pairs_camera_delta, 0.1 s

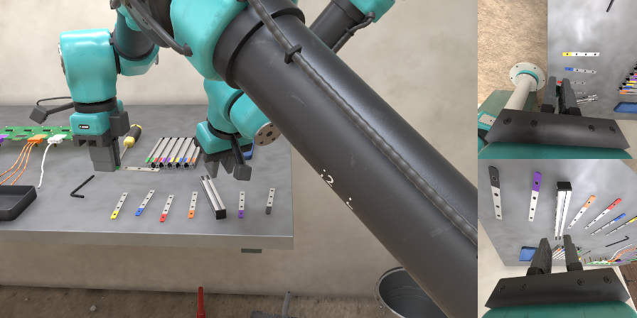R -39 12 858, -17 67 72, -87 24 -42, 23. L -235 6 791, 4 90 43, 20 -43 88, 9. Camera 463, -4 -90 -42

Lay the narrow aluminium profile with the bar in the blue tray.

R: position x=-2 y=+23 z=-10 rotation rx=+0.3 ry=+7.0 rz=+3.3 grip=+35 | L: position x=+0 y=+0 z=+0 grip=-9
